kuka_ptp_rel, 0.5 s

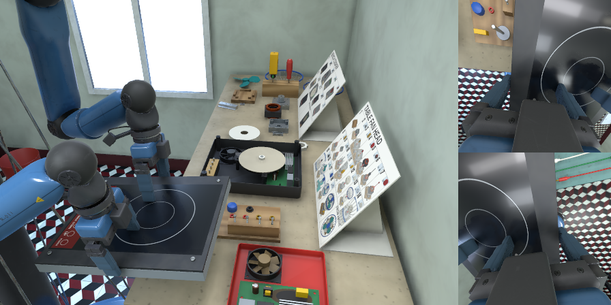R joints -20 -14 135 7 -112 22, 328 -100 224, 11 16 -98, 2 -99 -16, 94. L joints -20 -14 135 7 -112 23, 329 99 224, 11 -16 -98, -1 -99 16, 94. Torso joints 788. Base. Camera 631 -538 742, -16 83 -53, 99 17 -3

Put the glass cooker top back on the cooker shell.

R: PTP_REL {A1 0.11, A2 -0.14, A3 0.13, A4 0.05, A5 0.04, A6 -0.10}
L: PTP_REL {A1 -0.22, A2 -0.03, A3 0.07, A4 -0.09, A5 -0.01, A6 0.18}
SET_base({forward 1.2, left 21.2, turn_left 0.00})
